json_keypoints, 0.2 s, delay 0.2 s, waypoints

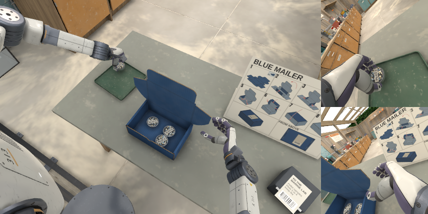R 615 -213 916, 1 93 -37, 100 -1 0, 60, tips 15 9 124, 21 84 125, 4 84 125, -13 85 121, -27 87 109. L 642 365 824, -1 4 -100, -92 -40 -1, 48, tips 14 -15 124, 21 -78 125, 4 -76 125, -12 -71 122, -27 -73 109. Base. Camera 227 -311 1656, 38 35 -86, 67 -74 -1
{"right": {"points": [613.4, -324.3, 960.5, 574.9, -212.5, 915.6, 654.7, -213.5, 915.6], "thumb": [15.0, 9.4, 124.3], "index": [21.4, 83.8, 125.2], "middle": [4.4, 84.4, 125.2], "ring": [-12.9, 84.7, 121.3], "little": [-27.3, 86.9, 108.8]}, "left": {"points": [643.3, 360.1, 944.1, 611.1, 351.7, 824.0, 673.1, 378.5, 824.5], "thumb": [14.4, -14.5, 124.3], "index": [21.3, -78.1, 125.3], "middle": [3.9, -76.1, 125.4], "ring": [-12.3, -70.8, 122.0], "little": [-27.3, -72.6, 109.1]}, "base": [0.0, 0.0, 0.000]}

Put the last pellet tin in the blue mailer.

{"right": {"points": [612.8, -324.0, 960.4, 574.4, -212.3, 915.4, 654.0, -213.3, 915.4], "thumb": [15.7, 10.3, 124.1], "index": [21.3, 84.0, 125.2], "middle": [4.4, 84.6, 125.2], "ring": [-12.8, 84.9, 121.3], "little": [-27.8, 87.2, 108.7]}, "left": {"points": [594.1, 310.0, 978.6, 566.3, 311.5, 858.8, 619.0, 319.4, 858.6], "thumb": [15.8, -34.4, 121.1], "index": [20.7, -64.4, 123.3], "middle": [4.1, -70.1, 124.2], "ring": [-12.3, -70.7, 122.1], "little": [-27.3, -73.2, 109.1]}, "base": [0.2, -0.7, 0.000]}
